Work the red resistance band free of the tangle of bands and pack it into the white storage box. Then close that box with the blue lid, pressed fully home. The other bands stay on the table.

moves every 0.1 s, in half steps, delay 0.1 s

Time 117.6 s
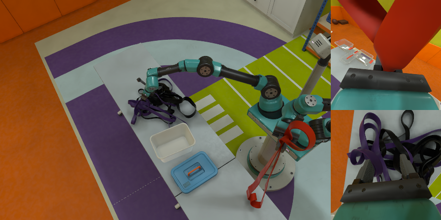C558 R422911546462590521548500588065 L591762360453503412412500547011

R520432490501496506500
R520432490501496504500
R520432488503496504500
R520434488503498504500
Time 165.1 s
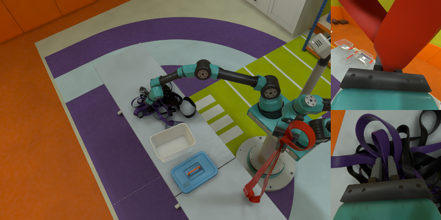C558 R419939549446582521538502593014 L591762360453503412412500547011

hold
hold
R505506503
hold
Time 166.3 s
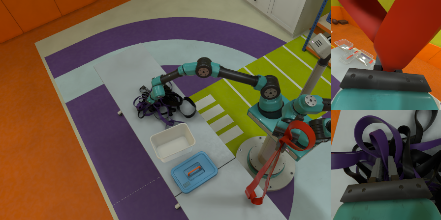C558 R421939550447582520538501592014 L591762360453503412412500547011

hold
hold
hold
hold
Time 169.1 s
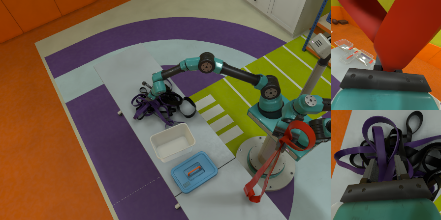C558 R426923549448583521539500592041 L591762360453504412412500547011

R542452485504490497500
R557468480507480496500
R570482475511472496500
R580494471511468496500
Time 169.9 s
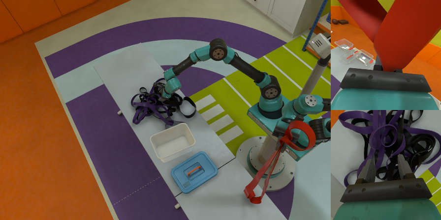C558 R453911539446583514505487599055 L591763360453504412412500547011

R586502470511466494500
R588502470513466495500
R587502468515468493500
R583506468517468492500
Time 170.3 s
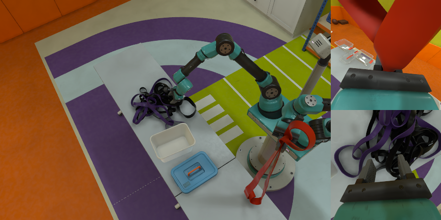C558 R472911532446584508479477595055 L591763360453504412412500547011

R578514472515470493500
R570526471509480494500
R559538471504488497500
R551550469500494498500
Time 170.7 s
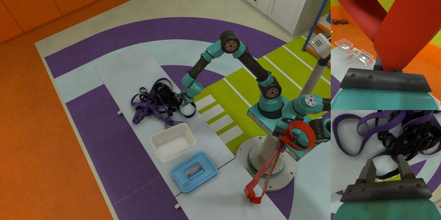C558 R490914526448585505459470586055 L591762360453504412412500547011

R545554470497498496500
R536548476
R527538482500500500500
R512520491
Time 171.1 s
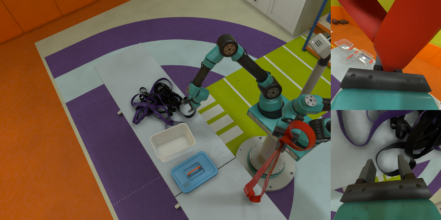C558 R499925519449586503456471585055 L591762360453504412412500547011

R504506497500500500500
hold
hold
hold
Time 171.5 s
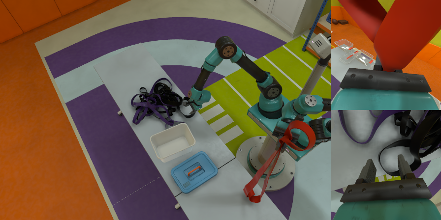C558 R501928518449586503456471585055 L591763360453504412412500547011

hold
hold
hold
hold
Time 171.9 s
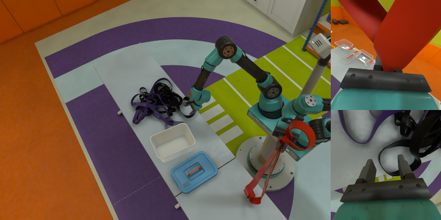C558 R501928518449586503456471585055 L591762360453504412412500547011

hold
hold
hold
hold
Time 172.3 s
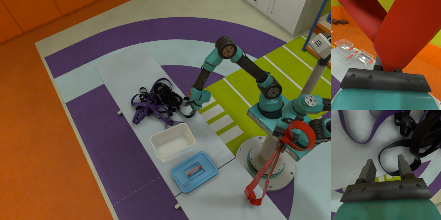C558 R501928518449586503456471585055 L591762360453503412412500547011

R500518500
R500536500
R498554500498500502500
R498564500
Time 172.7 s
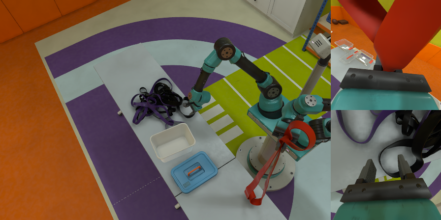C558 R501932518449586503455471585055 L591763360453504412412500547011

R498562498500500502500
R500550500
R502540500
R500532500
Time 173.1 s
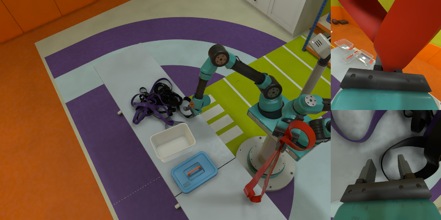C558 R500944518448585502456471585055 L591763360453504412412500547011

R500518500
hold
R500502500500500500460
R500502500500500500460
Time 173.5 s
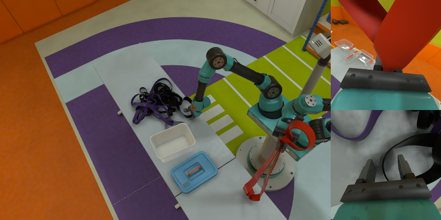C558 R500949518448585502456471585055 L591762360453504412412500547011

R500502500500500500460
R500500500500500500460
R500500500500500500463
hold
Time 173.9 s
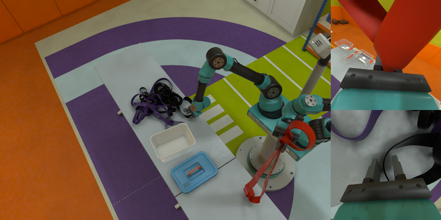C558 R501949518448585502456471585027 L591762360453504412412500547011

hold
hold
hold
hold
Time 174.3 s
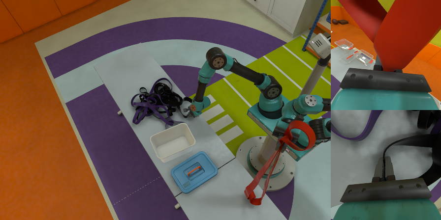C558 R500949518448585502456471585004 L591762360453503412412500547011

hold
hold
hold
hold
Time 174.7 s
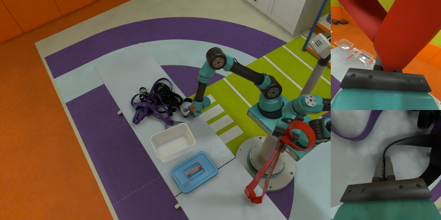C558 R500949518448585502456471585004 L591762360453504412412500547011

hold
hold
R496474501500500502500
R488448500
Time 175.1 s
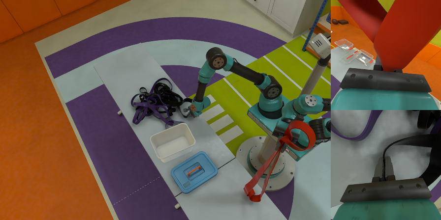C558 R500949518448585502456471585004 L591763360453504412412500547011

R477432499496504503500
R467428497495508503500
R463446498490518502500
R461470500486530501500
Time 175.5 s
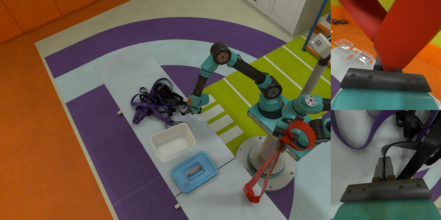C558 R496935518446584503459471586004 L591762360453504412412500547011

R457484499484534501500
R456488497482536502500
R454490497482536502500
R455492499482536502500
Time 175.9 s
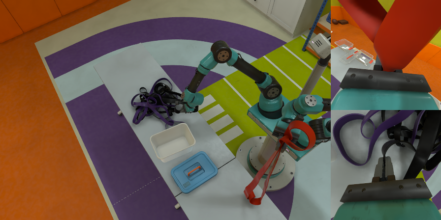C558 R487931518446584506481481596004 L591763360453503412412500547011

R455494499484534501500
R453492502484534501500
R454494503482534504500
R452496506484534503500
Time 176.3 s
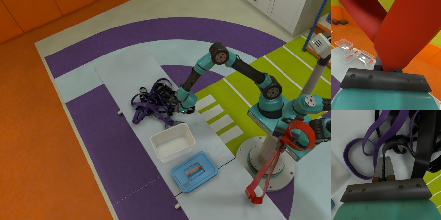C558 R477929517448585509506493600004 L591763360453504412412500547011

R437498511490536502500
R422500520496534501500
R417504525498534500500
R418506529500532502500
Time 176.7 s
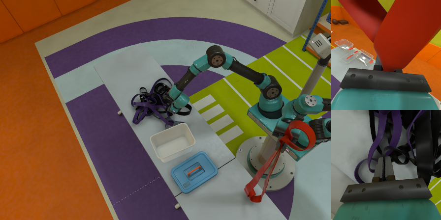C558 R463929520450585516532500595004 L591763360453504412412500547011

R426510528500530502500
R437516523500526500500
R462526514500516500500
R485532505
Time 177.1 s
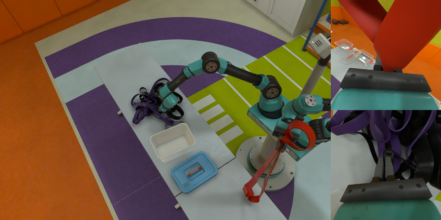C558 R447931526455585527552500586004 L591762360453503412412500547011

R496520501
R500508500500502500500
hold
hold
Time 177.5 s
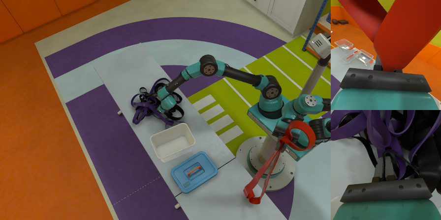C558 R445936527455585528553501585004 L591762360453503412412500547011

hold
hold
hold
hold
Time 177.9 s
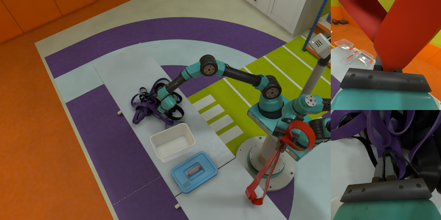C558 R445936527455585528553501585004 L591762360453503412412500547011

hold
hold
hold
hold
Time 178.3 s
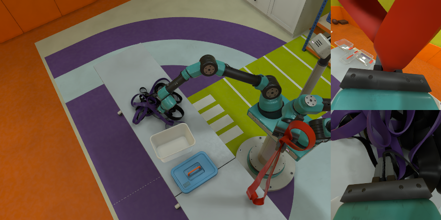C558 R445936527455585528553501585004 L591762360453503412412500547011

R495506507
R491512514
R489514517
R489512517
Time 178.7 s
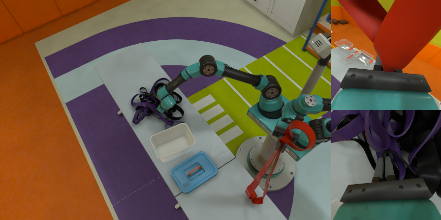C558 R444937529455585528554501584004 L591762360453503412412500547011

R494510509
R496504503500500500537
hold
hold
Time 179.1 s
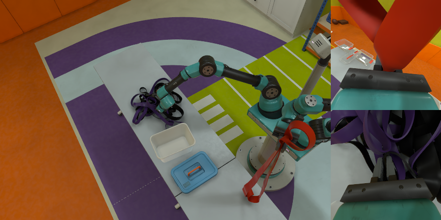C558 R442939530455585527553501585012 L591762360453504412412500547011

hold
hold
hold
hold
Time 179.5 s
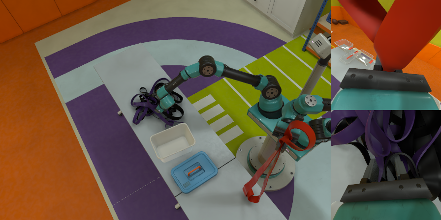C558 R442939530455585528553501584040 L591762360453504412412500547011

hold
R502498500
R505480497
R509458494
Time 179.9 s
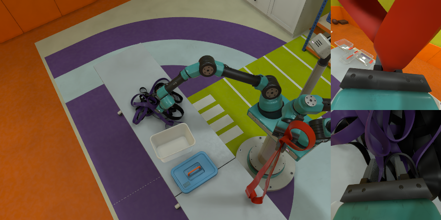C558 R443938530455585528553501584040 L591763360453504412412500547011

R512442491
R516434490
R516430490
R516432490
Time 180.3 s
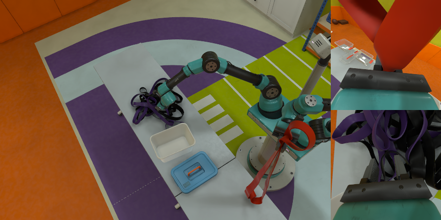C558 R446925528455585528553501584041 L591762360453504412412500547011

R516434490503490504500
R516434490503476505500
R516436489503470505500
R516438489504468507500
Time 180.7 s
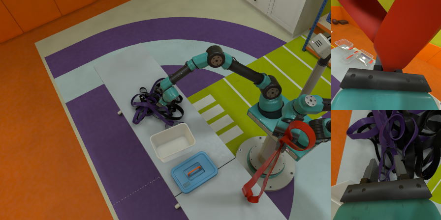C558 R449910526450583524543500590041 L591762360453503412412500547011

R514448489501472506500
R511462494501480504500
R505482497500490502500
R502494500
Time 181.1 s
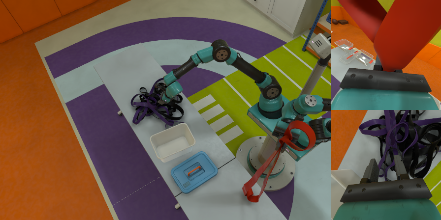C558 R452900524443581515526500597041 L591762360453504412412500547011

hold
hold
hold
hold
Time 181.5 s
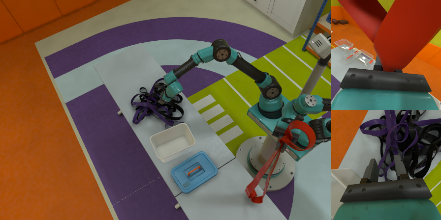C558 R452900524443581515526501597041 L591762360453504412412500547011

hold
hold
hold
hold
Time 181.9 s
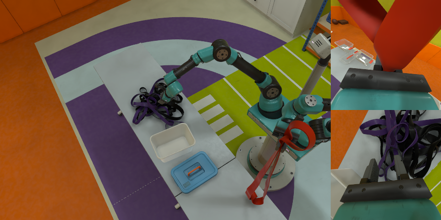C558 R452900524443581515526501597041 L591762360453503412412500547011

hold
hold
hold
hold
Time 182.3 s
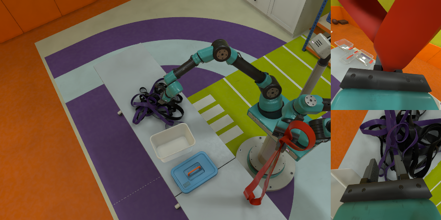C558 R452900524443581515526501597041 L591762360453503412412500547011

hold
hold
hold
hold
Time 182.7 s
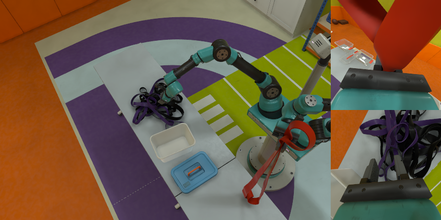C558 R452900524443581515526501597041 L591762360453503412412500547011

hold
hold
hold
hold
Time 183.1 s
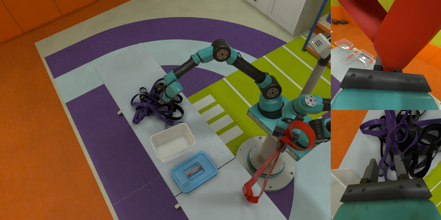C558 R452900524443581515526501597041 L591762360453504412412500547011

hold
hold
hold
hold
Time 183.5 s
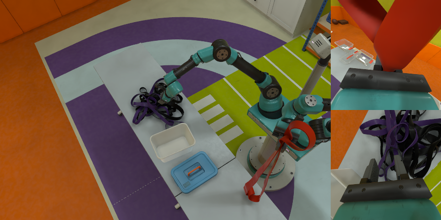C558 R452900524443581515526501597041 L591762360453504412412500547011

hold
hold
hold
hold
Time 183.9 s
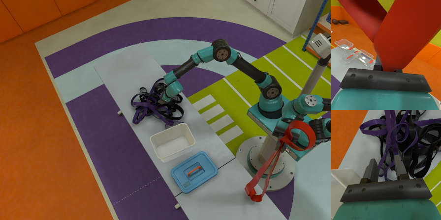C558 R452900524443581515526501597041 L591762360453504412412500547011

hold
hold
hold
hold
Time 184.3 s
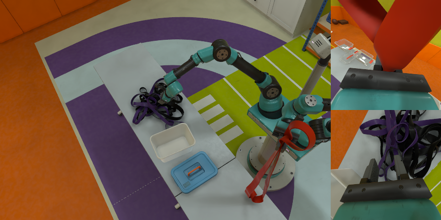C558 R452900524443581515526501597041 L591762360453504412412500547011

hold
hold
hold
hold
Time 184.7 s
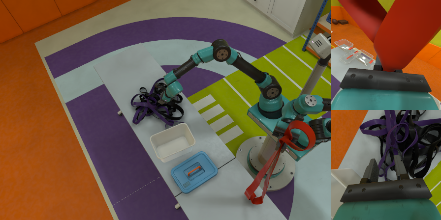C558 R452900524443581515526501597041 L591762360453503412412500547011

hold
hold
hold
hold
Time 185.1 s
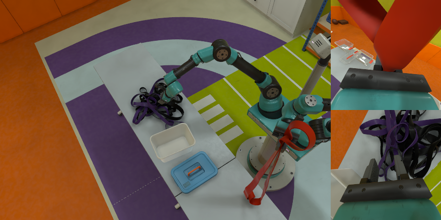C558 R452900524443581515526501597041 L591762360453503412412500547011

hold
hold
hold
hold
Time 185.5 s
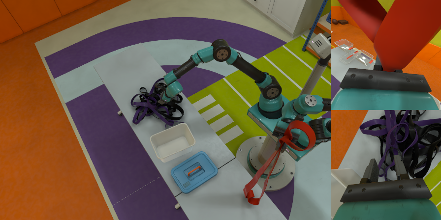C558 R452900524443581515526501597041 L591762360453503412412500547011

hold
hold
hold
hold
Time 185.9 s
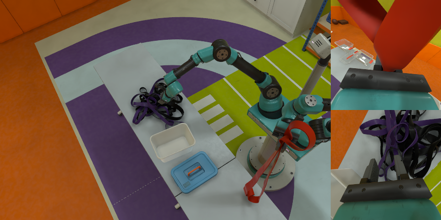C558 R452900524443581515526501597041 L591762360453504412412500547011

hold
hold
hold
hold
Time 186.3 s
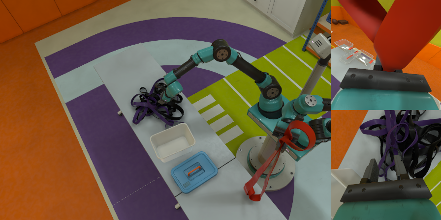C558 R452900524443581515526501597041 L591762360453504412412500547011

hold
R513488485500496502500 L491500504500502500500
R530474469501492504500 L479500506500504500500
R548460453501488504500 L471500508500506500500
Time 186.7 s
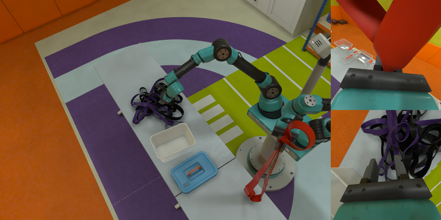C558 R454898522442580514524501597041 L589763360452504412412500548011

R558454443499484506500 L468498511500508500500
R563448438500484508500 L468498511500508500500
R564446436500484508500 L468500511500508500500
R562446436499484506500 L467500509498508500500
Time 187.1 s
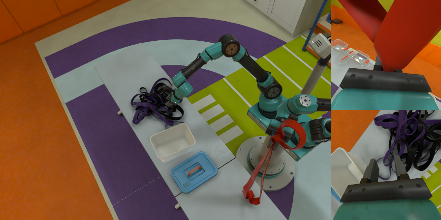C558 R467887509436577507512501599041 L582763362447504415415500553011

R562446436499484506500 L468500511498508500500
R564446436500484508500 L460504512500508500500
R564446436502484508500 L454506514500508500500
R564448436501482506500 L454510514
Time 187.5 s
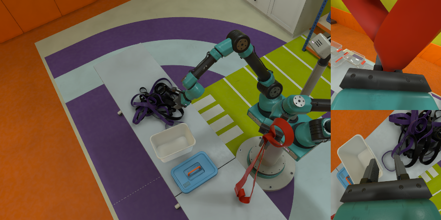C558 R481875495431573499500502600041 L574763365442504419419500558011

R566450433500482508500 L462512512
R566456433500484508500 L466516511
R568458433499484506500 L469516508
R569462430499482506500 L469516508
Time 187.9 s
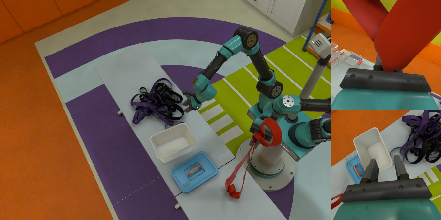C558 R496865480428568490487501599041 L565767367441504419419500559011

R571466428500482508540 L471516508
R573474428498482511540 L471512508
R574478425492480512540 L475508509
R574484423490478512540 L483510506
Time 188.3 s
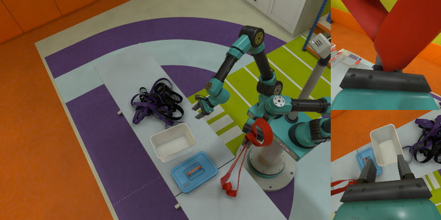C558 R512858464425563479473501596058 L559770369441504419419500559011

R576488423491478514500 L490512502
R576492423491478514500 L496514501
R574498425491478514500 L500516500
R576502423491478514500 L502516500
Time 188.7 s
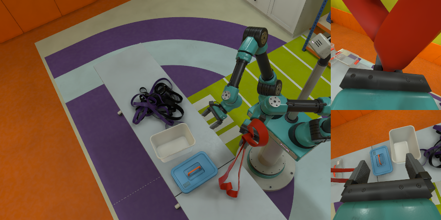C558 R528855447424552462457504590094 L557773370441504419419500559011

R576504423491480516500 L500514500
R576506425489480517500 L500508500
R576508425489478515500
R578508425489478515500
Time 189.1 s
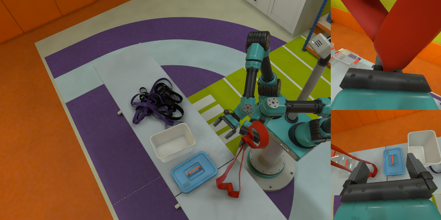C558 R545856430426540446443504582094 L557775370441504419419500559011

R577508427489480515500
R577506427491480514500
R576508425491478516500
R577508427489478517500
